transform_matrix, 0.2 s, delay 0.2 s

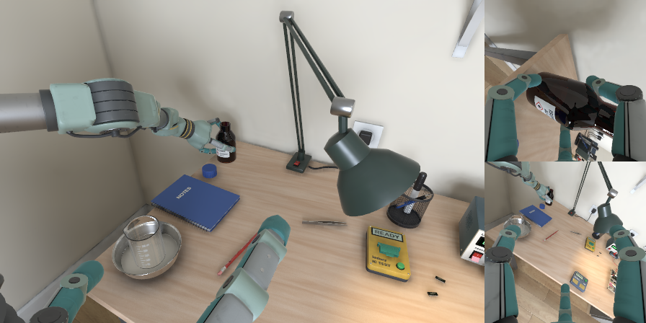R 483 -110 359, 44 79 -44, 84 -53 -11, 142, tips 0 -82 147, 71 41 147, -71 41 147. L 665 608 62, 77 27 -58, 31 63 71, 81, tips 0 45 147, 43 -25 146, -44 -25 146. Camera 488 -217 551, 24 79 -56, 96 -29 0
right matrix: 0.316 0.843 0.436 0.483 0.322 -0.527 0.786 -0.110 0.892 -0.108 -0.438 0.359; gripper: 0.142; thumb: 0.000 -0.082 0.147; index: 0.071 0.041 0.147; middle: -0.071 0.041 0.147
left matrix: -0.555 0.310 0.772 0.665 0.726 0.633 0.268 0.608 -0.406 0.709 -0.576 0.062; gripper: 0.081; thumb: 0.000 0.045 0.147; index: 0.043 -0.025 0.146; middle: -0.044 -0.025 0.146

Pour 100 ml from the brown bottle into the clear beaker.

right matrix: 0.315 0.843 0.437 0.482 0.322 -0.528 0.786 -0.111 0.893 -0.107 -0.438 0.359
left matrix: -0.555 0.310 0.772 0.665 0.726 0.633 0.267 0.608 -0.406 0.709 -0.576 0.062; gripper: 0.057; thumb: 0.000 0.022 0.141; index: 0.013 -0.009 0.138; middle: -0.012 -0.007 0.137
